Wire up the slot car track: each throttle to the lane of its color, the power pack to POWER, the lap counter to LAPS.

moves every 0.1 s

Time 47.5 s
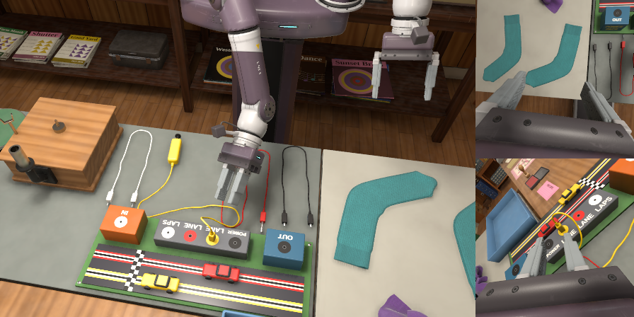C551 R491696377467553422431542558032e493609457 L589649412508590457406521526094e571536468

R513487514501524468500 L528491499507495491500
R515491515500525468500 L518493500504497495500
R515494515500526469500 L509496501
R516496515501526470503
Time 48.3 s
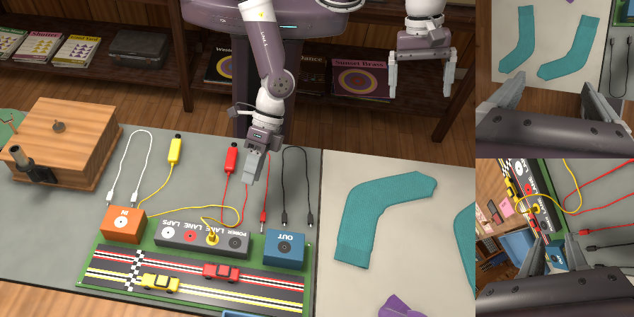C551 R505692388475580445540560570035e495595460 L596647412516591463406526524094e572535466

R517507512501530473500
R516511511501530474500
R513514507501531475503
R511518503501532476500
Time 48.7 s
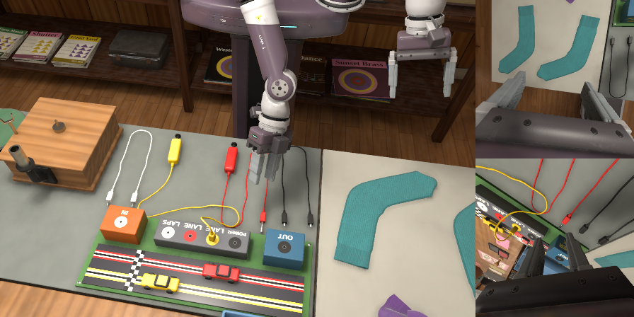C551 R512698391484588456585535540038e496596459 L596647412516591462406526524094e572535466

R508521500500532477500
R505522497500532478500
R502523495501530480500
R501524493500526484500
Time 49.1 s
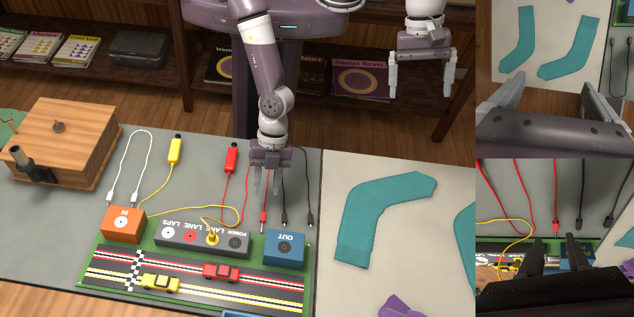C551 R514708389493592462600506495038e495604455 L596647412516591462406526524094e572535466

R500521493500515490500
R498517495500505496500
R498509497
hold
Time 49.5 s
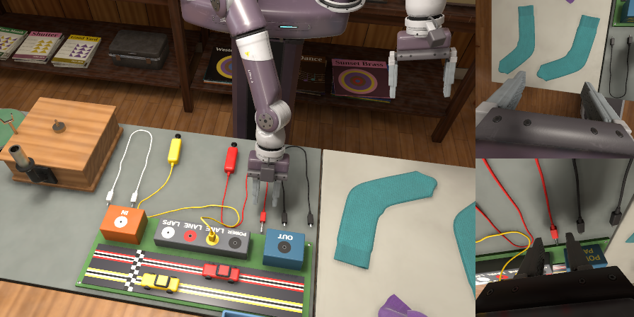C551 R514714387495593463599500486038e495611452 L596647412516591462406526524094e572535466

hold
hold
hold
hold
L498498501
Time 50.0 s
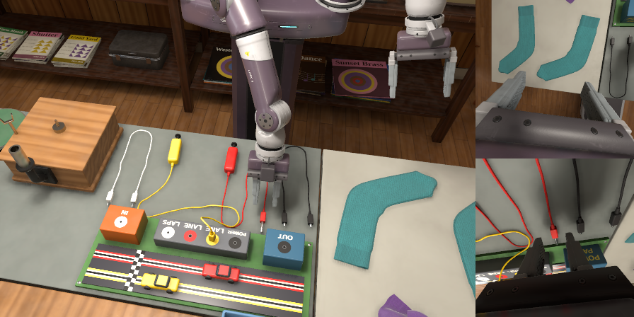C551 R514714387495593462599500486038e495611452 L596647412516591462406526524094e572535466

L498498502
L498498502
hold
hold
hold
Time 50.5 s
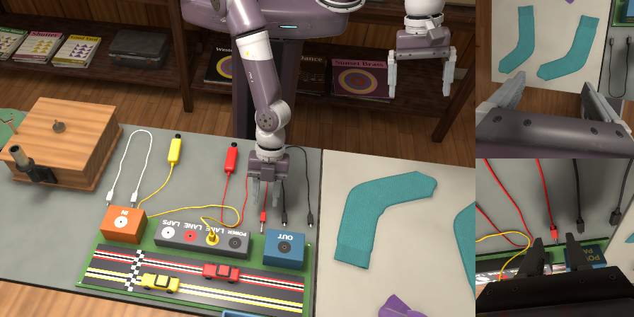C551 R514714387495593462599500486038e495611452 L595646412516591462406526524094e572534467

R499503500
R498507498500500500497
R498511496
R498514495499501500496
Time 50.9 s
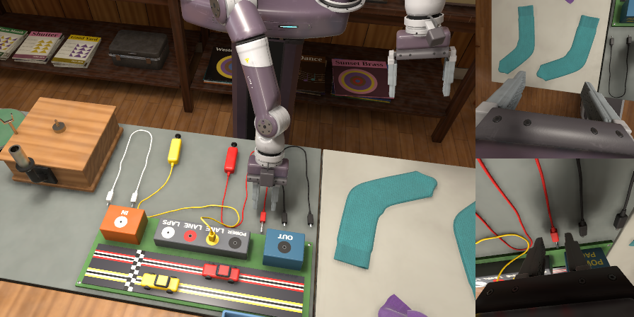C551 R514719386495593463599500486031e495614451 L595647412516591462406526524094e572534466

R498514495
R498511496
R499508497
R499506497e502505494
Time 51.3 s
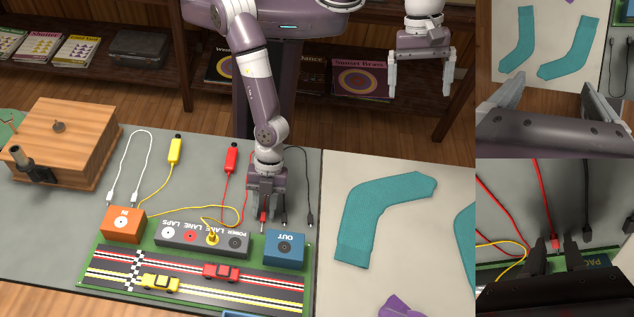C551 R514724383494592462599500486031e495620450 L595646412516591462406526524094e572534467

R499504498
R499503500500500500497
hold
hold
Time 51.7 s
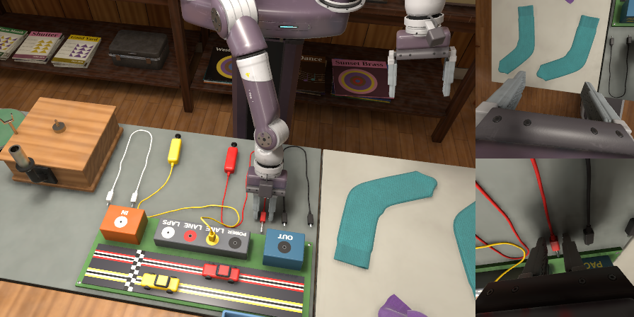C551 R513725383494592462599500486028e496621448 L595647412516591462406526524094e572534467

R499499501500500500472
hold
hold
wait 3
R498492500
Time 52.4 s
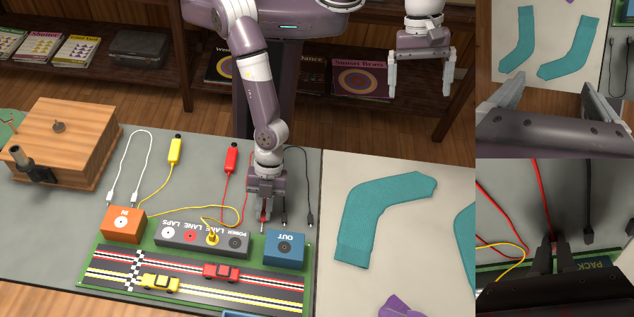C551 R513725383494592462599500486013e496621448 L595647412516591462406526524094e572534467

R496483500500499501500
R494474499498491505500
R492470498496481510500
R490469497495474516500
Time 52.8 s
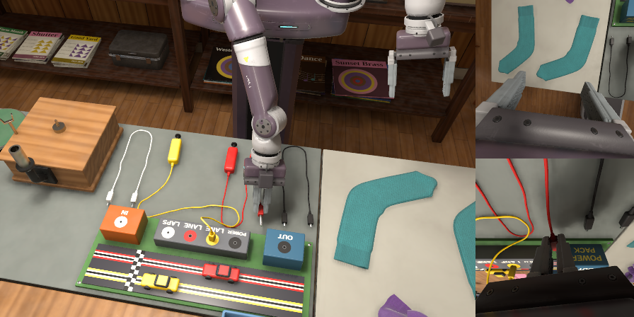C551 R511714382493590457599510505013e494613450 L595647412516591463406526524094e572534467

R488472497495470520500
R487476496495468522500
R486479495495469523500
R485482494495470524500
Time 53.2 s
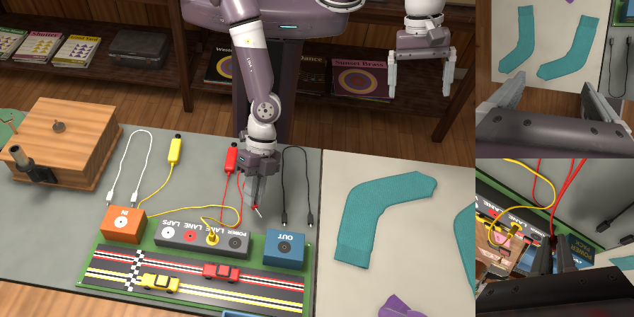C551 R505704379487583446578542546013e492606454 L595647412515591463406526524094e572534466

R484484495496470525500
R482485495496471526500e495494505
R481487495497473527500e497493500
R481490495497474528500e497495498
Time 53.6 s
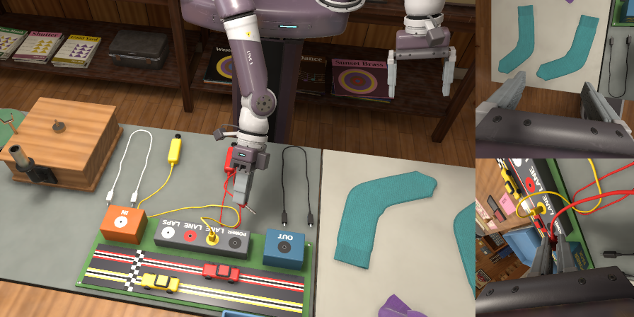C551 R498698377481574435530567568013e490603456 L595647412515591463406526524094e572534466

R481491494498474529500e497496497
R481492494499475530500e497498496
R480493494499476530500e496501497
R479494494499477531500
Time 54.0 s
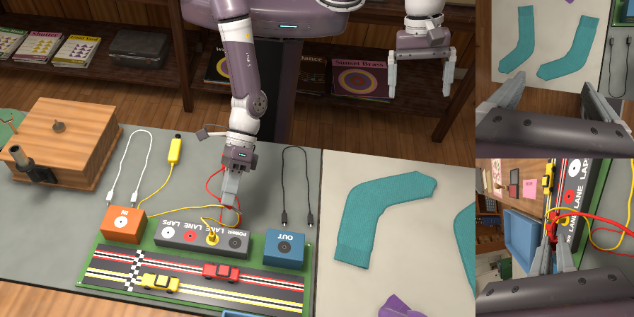C551 R489695373476563426472568567013e488602455 L595647412516591462406526524094e572534466

R478495494499478532500
R478496494500479533500
R477497493500480533500
R476498492500482534500
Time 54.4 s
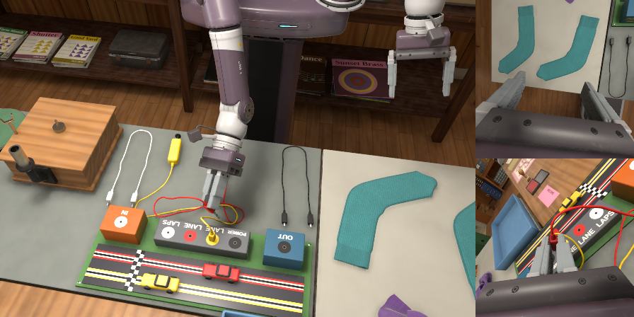C551 R481694370473552419429546554013e485605453 L595647412516591462406526524094e572534466

R475500492501483534500
R476505490502485532500
R477510489501488527500e489526496
R484513491500493516500e491527501
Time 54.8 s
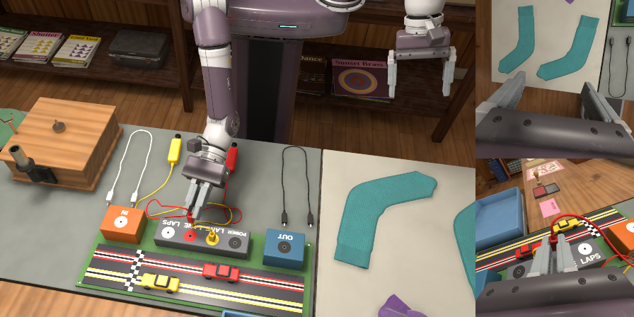C551 R470697365469539413406502534013e481613450 L595647412516591462406526524094e572534467

R492513494500498506500e495521501
R498508498
hold
hold
R499499501
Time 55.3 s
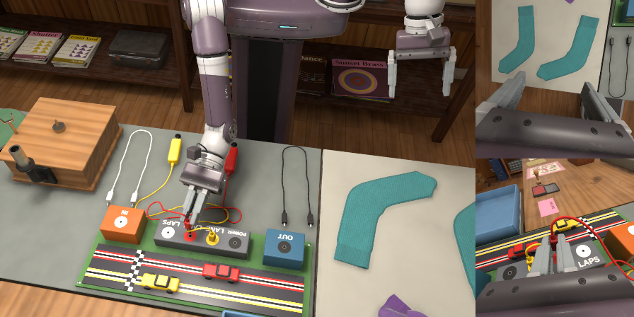C551 R469700364469538413406499534013e480619450 L595646412516591462406526524094e572534467

hold
R499495501
R499489501
R499482501
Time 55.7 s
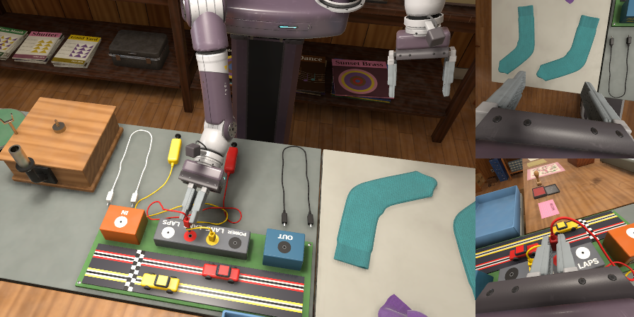C551 R469697364469539413406500534013e480617451 L595647412516591463406526524094e572534467

R499478501
R500480501
R500487501
R499493500
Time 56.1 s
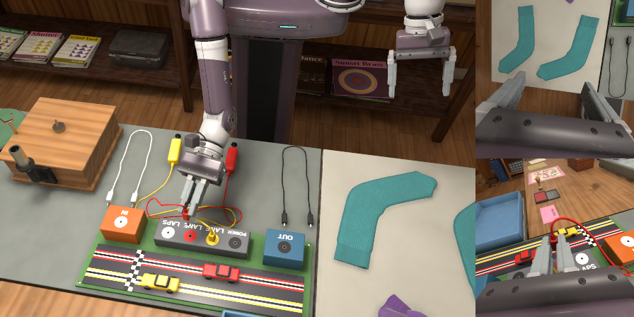C551 R469690364469539413406500534013e480610452 L595646412516591462406526524094e572534466

hold
hold
hold
R500503502
R500509501
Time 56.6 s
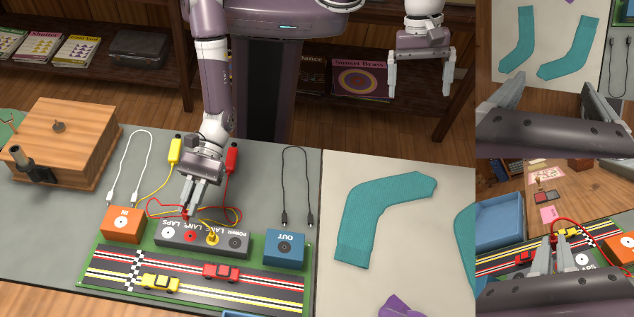C551 R469691364469539413406500534013e480610452 L595646412516591462406526524094e572534467

R500516501
R500521501
R499518501
R499511501
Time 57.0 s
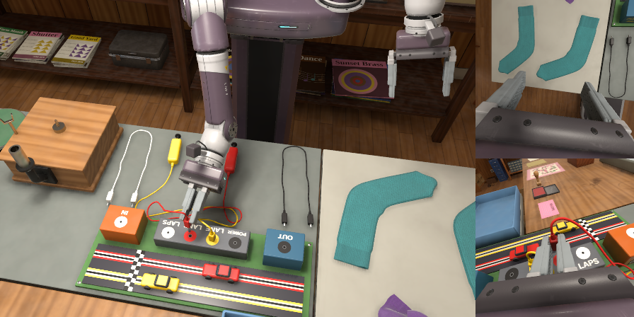C551 R469698364469538413406500534013e480617450 L595647412516591462406526524094e572534467

R500505501
R500501501
hold
hold
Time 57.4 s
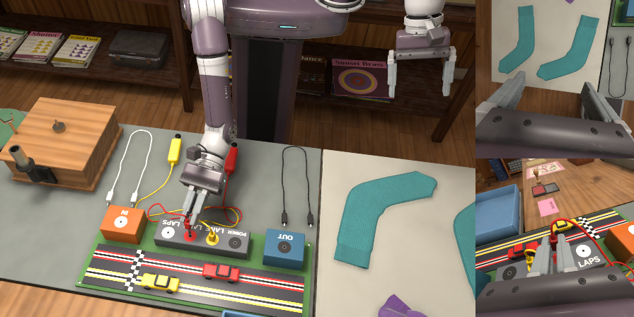C551 R469700364469539413406500534013e480619450 L595646412516591462406526524094e572534467

R499501501
R499503501499500500500
R500503502
R500502502
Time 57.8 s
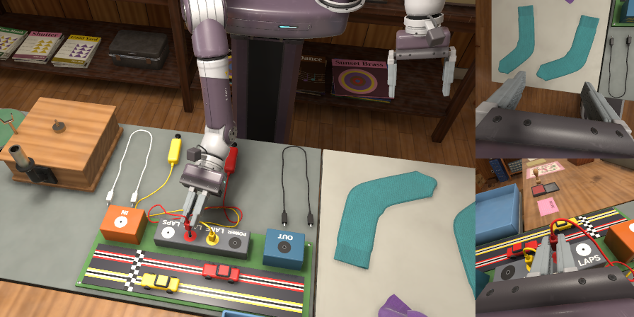C551 R469702364469538413406500534013e480620450 L595647412516591462406526524094e572534467

R500502501
R499503501
R499503501
R499504501
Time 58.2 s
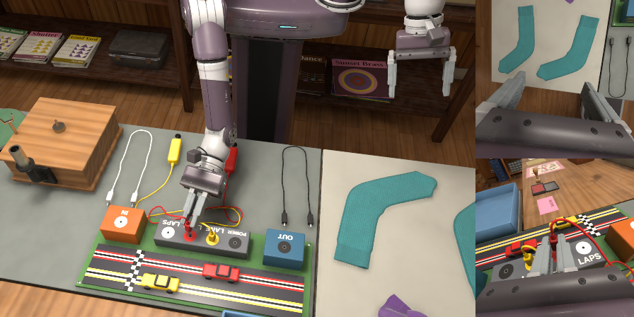C551 R469703364469538413406500534013e480622450 L595646412516591462406526524094e572534467

R500505501
R500508501
R500509501
R499508502
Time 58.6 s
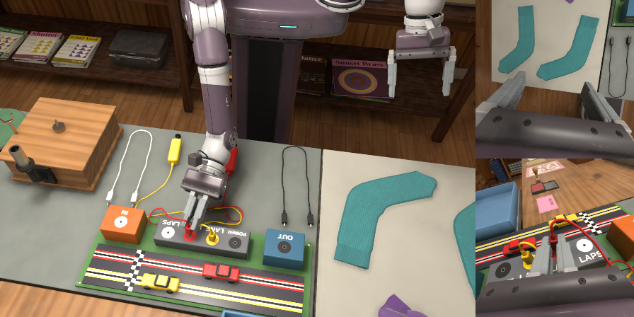C551 R469706364468537413406500534013e480625450 L595646412516591462406526524094e572534467

R499510502501500499500
R499512501502500499500
R499512501
R499514501
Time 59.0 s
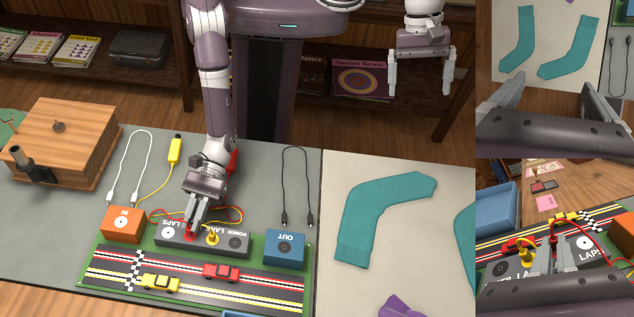C551 R469708364468536412406500534013e480628450 L595646413515591462406526524094e572534466

R499517500504500498500
R499518500
R499514501503499499500
hold
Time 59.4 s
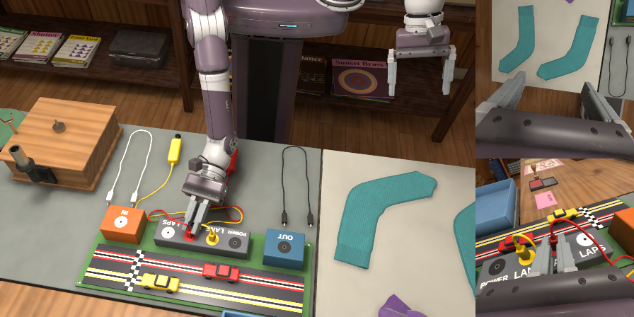C551 R469710364468537413406501534013e480630449 L595646413515591462406526524094e572534466

hold
R499507501
R499503501502499500500
R500500502501500500500
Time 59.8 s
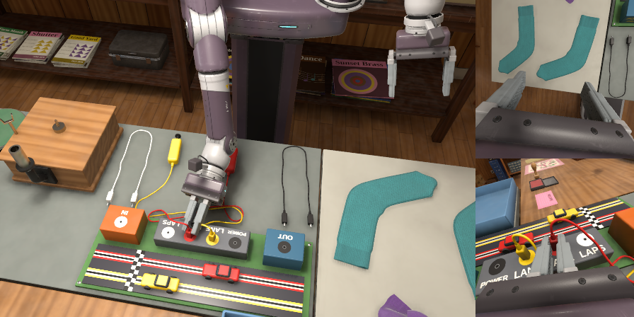C551 R469710364469537413406501534013e480629449 L595647412516591462406526524094e572534466

R500498502
R500497502
R500496502500499500500
hold
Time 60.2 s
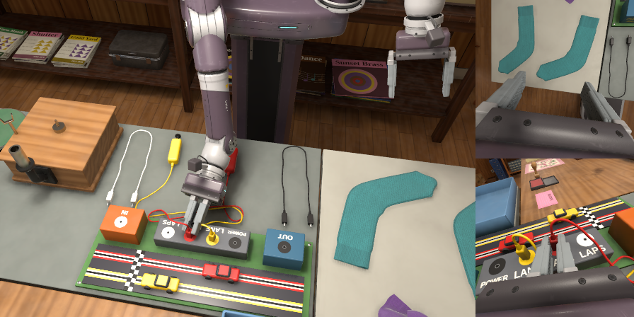C551 R469710364469538413406500533013e480629450 L595647412516591463406526524094e572534467

hold
R500496502500501500515 L496503501501504499497
R500496503 L491509499503509499491
R502495509 L483515496505517498500
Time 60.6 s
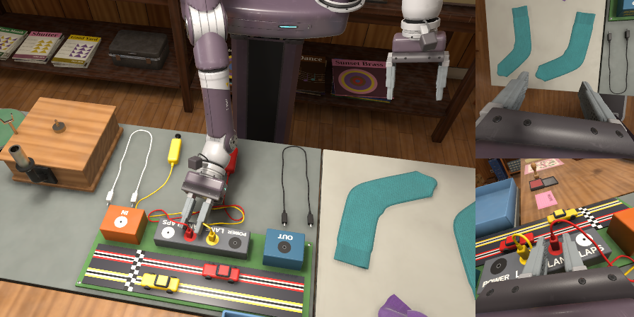C551 R469709365469538413406501534028e480628450 L592649411513592464409526534085e572535465

R503492514 L477521494507524497494
R500481524501500499500 L474524493509530496500
R495471531501501498500 L475523494510532496494
R492472525502502497503 L481517497507525497500
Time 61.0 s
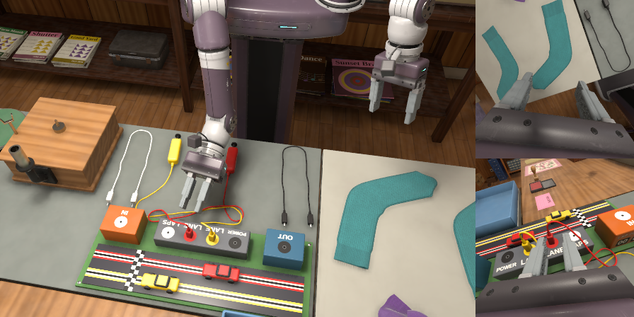C551 R469700375469540414406502534028e480617454 L582660408505596473434523572073e572540451

R490480514503503496500e495470504 L488510499504516499500
R488484509503503495500e494474498 L491506499503512499500
R488484508503502495500e494474498 L492506499503512499500e499502492
R489485509504502496500e494475499 L492507498502512499500
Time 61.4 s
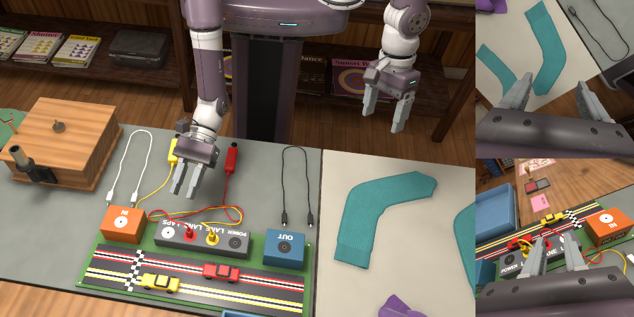C551 R464693379469546417408507538031e478605455 L579663407502597477449521584073e572542444

R488484510504503495500e493473500 L491508499503514499495e499504496
R479479513506505492500 L487511498504520498500
R469476518509508488503e480454501 L483516498506528497490e496507489
R462477523512510486500e475452502 L480517495506533497500
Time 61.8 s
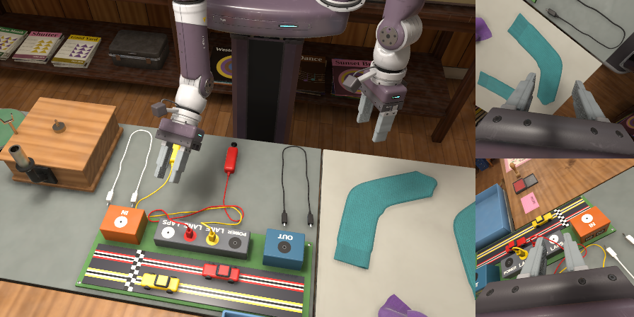C551 R456686384470557423411514545031e472589456 L574668405499598483474517595063e570546439

R457482526513511485500 L479519495505536496495
R454487527513513485500 L479519494502537496500
R453492529514514486500 L480519494501537497494
R452493530514514487500 L480518493499537496500
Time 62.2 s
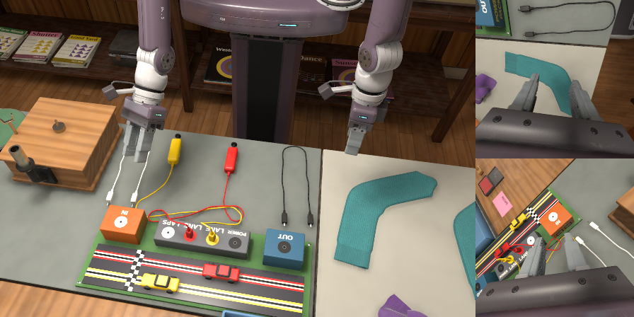C551 R435680397473578444427522565034e460575461 L564678402498599489535511593052e565554431

R451494531514513488503 L480519492498536496495
R451493529512512490500e470484503 L480519491496536495500
R453493528510511491500 L480520491494536495494
R463495523508508494500 L480520491493535494500
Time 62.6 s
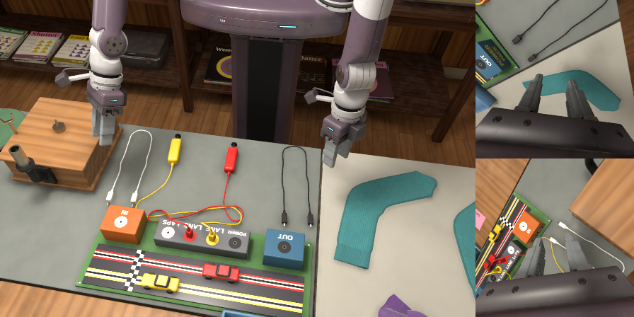C551 R415677408478590462442520579037e448568464 L555688398499599484580510560041e557563427

R475496516505505497500 L480521490491534494497
R487499509 L480525488490534493500
R496499504501501500500 L480527487489533493500
L482531487490529493500
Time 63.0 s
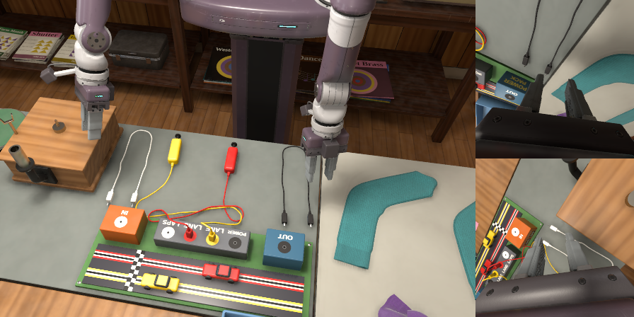C551 R410677411479591465445518581037e442565463 L546700393499596471599505513038e549574422

L485533485490525494500
L491529487493516496500
L496521492
L500511496
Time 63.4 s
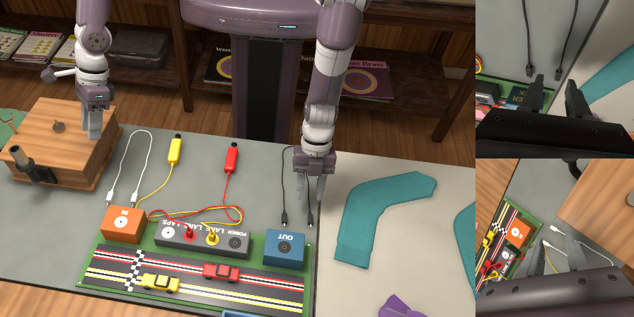C551 R410677411479591466445518581037e442564462 L542711388497593464600500493038e545588418

L501503499
hold
hold
hold
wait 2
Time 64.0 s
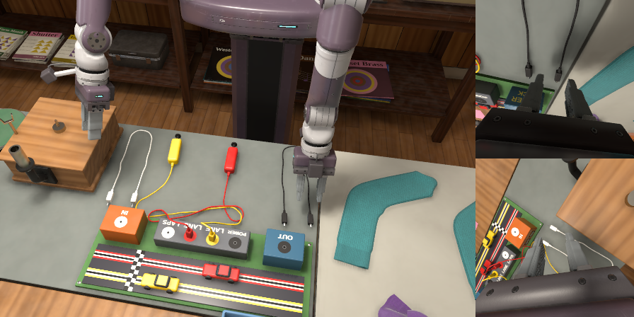C551 R410677411479591466445518581037e442564462 L542711387497593464600500493038e545589418

L502499500
R501499502
hold
R501499501 L501500501
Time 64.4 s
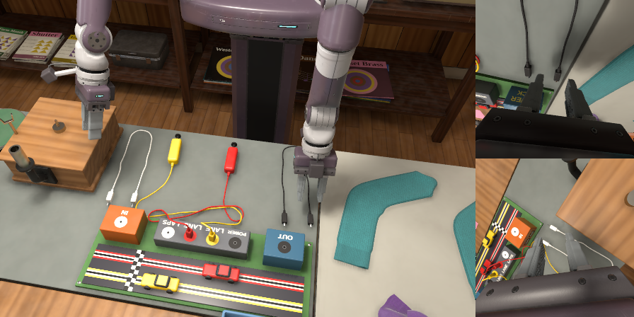C551 R410677411479591465445518581037e442564463 L542711387497593464600500494038e546589418

hold
L501500500
L502503498
L503508495500500500497
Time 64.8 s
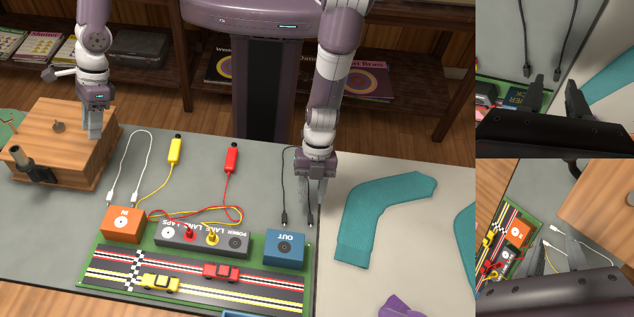C551 R410677411479591466445518581037e442564462 L543712387497593464600500494038e546590417

L504513491500499500500
L504517489499499500496
L503517490
L502515493
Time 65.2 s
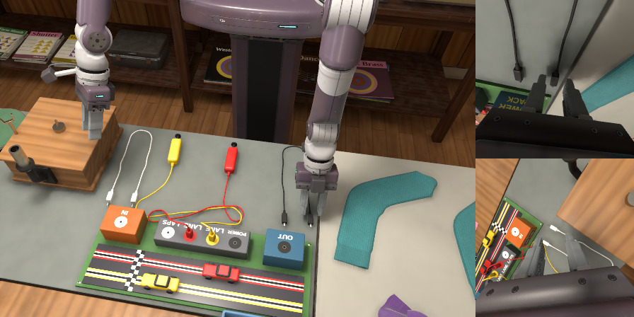C551 R410677411479591466445518581037e442564462 L544719382498593463600500494031e547597415

L501511496
L500508497500500500497
L500505498
L500503499
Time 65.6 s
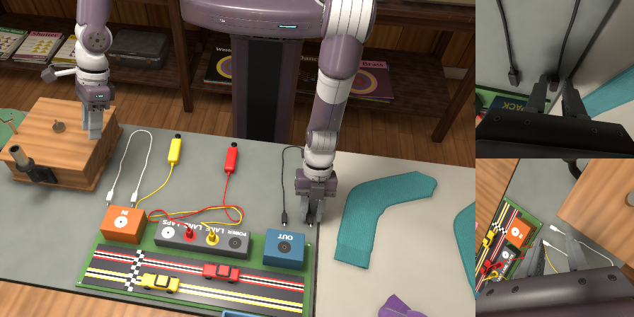C551 R410677411479591465445518581037e442564462 L544724380498593464600500494028e547602415

hold
L501499501
L501499501500500500472
hold
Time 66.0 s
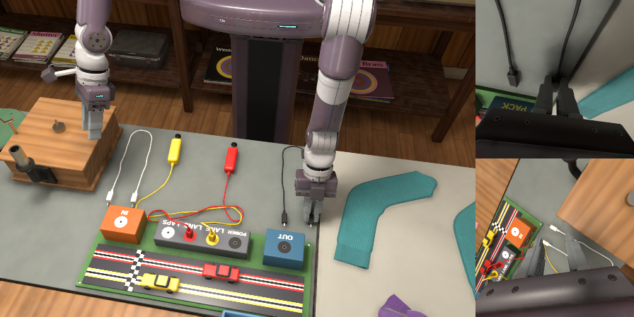C551 R410677411479591466445518581037e442564462 L544724380498593464600500494013e548602415

hold
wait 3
L499492500
L498485499500501500500
L497478499501510499500
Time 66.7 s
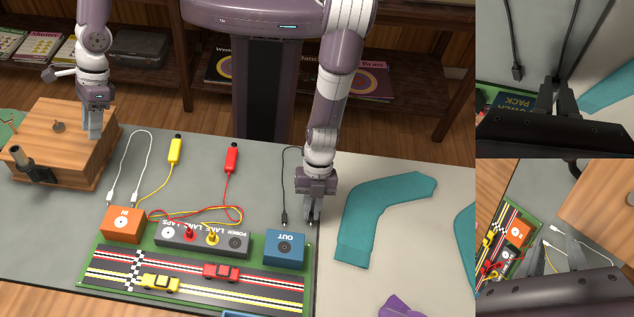C551 R410677411479591466445518581037e442564462 L543720380497593464600500492013e547599415

L495473498503521497500
L495474498504529494500
L496479498504533492500
L496484497504533490500
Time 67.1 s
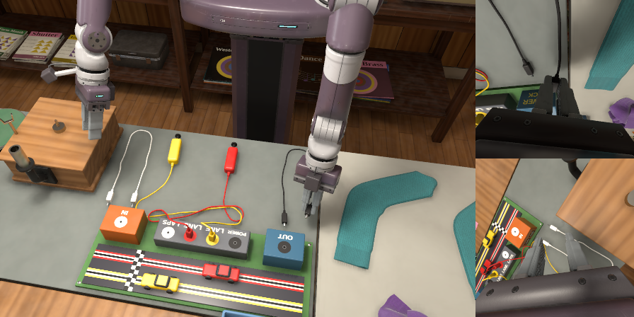C551 R410677411479591466445518581037e442564462 L541710379493596471586492450013e549589416

L497486497503531489500
L497489498501526489500
L498492500501521490500
L500493500500517491500
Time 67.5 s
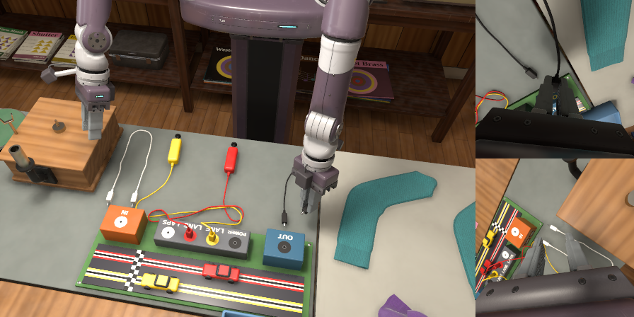C551 R410677411479591466445518581037e442564462 L540706378498597476560482422013e547587420

L500493499500516492500
L499493497500520489500
L498492495499527485500
L497490494498531482500
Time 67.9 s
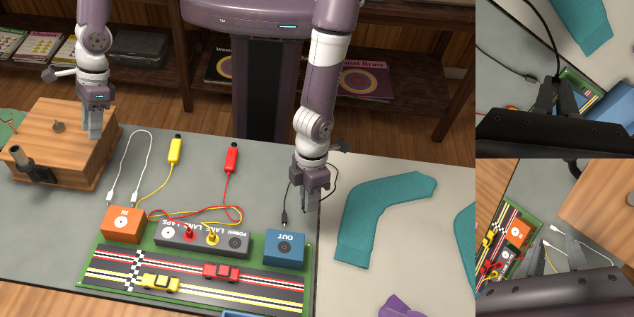C551 R410677411479591466445518581037e442564462 L540703376508596474525473407013e544587424

L497490494497531480500
L496490493495531479500
L496491491493531479500
L495492490492530479500
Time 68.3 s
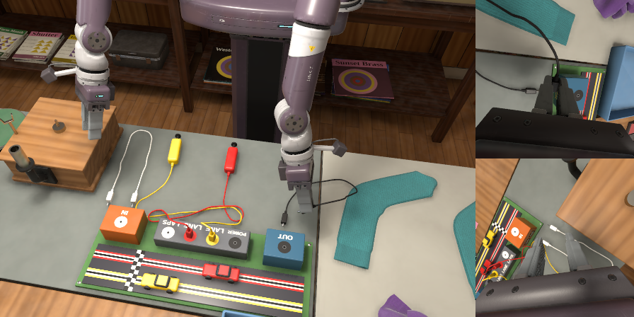C551 R410677411479591466445518581037e442564462 L537699372522589460471466410013e539589430

L494492489491530479500
L493493488490530479500
L492493487489529479500
L490494487488529479500
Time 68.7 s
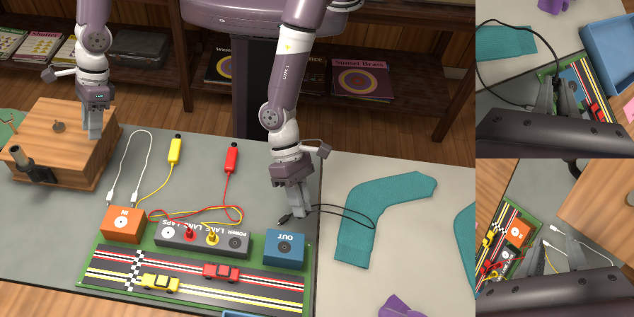C551 R410677411479591466445518581037e442564462 L534696366526573437427472438013e535595436

L488494486486529479500
L487496485485528480500
L486498484484528481500
L486502484484527483500
